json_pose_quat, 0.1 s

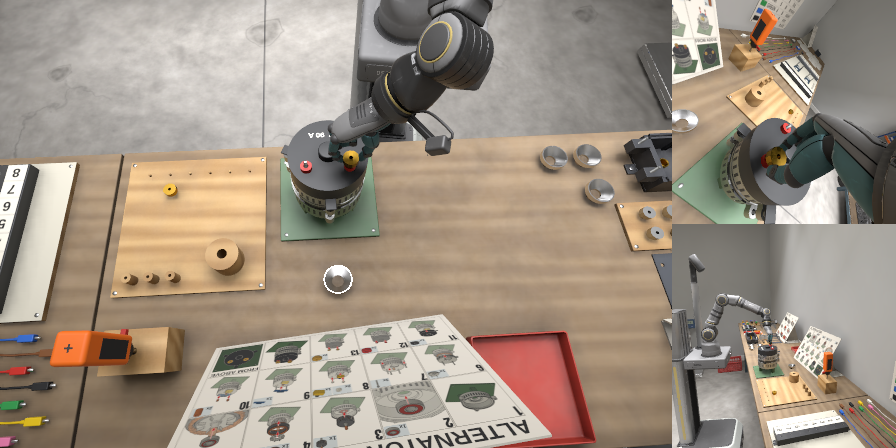R 490 -98 192, -1 2 -100, 13 -99 -2, 11, tips 12 23 104, 13 56 106, 5 37 53. Base. Camera 782 -99 674, -35 -2 -94, -9 100 1
{"arm": {"position": [0.490, -0.098, 0.192], "rotation": [0.009, -0.998, -0.065, 0.003], "gripper": 0.011, "thumb": [0.012, 0.023, 0.104], "index": [0.013, 0.056, 0.106], "middle": [0.005, 0.037, 0.053]}, "base": [0.000, 0.000, 0.000]}

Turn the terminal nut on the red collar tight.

{"arm": {"position": [0.491, -0.096, 0.192], "rotation": [0.005, -0.986, 0.165, 0.002], "gripper": 0.000, "thumb": [0.014, 0.033, 0.102], "index": [0.015, 0.043, 0.102], "middle": [0.005, 0.038, 0.053]}}
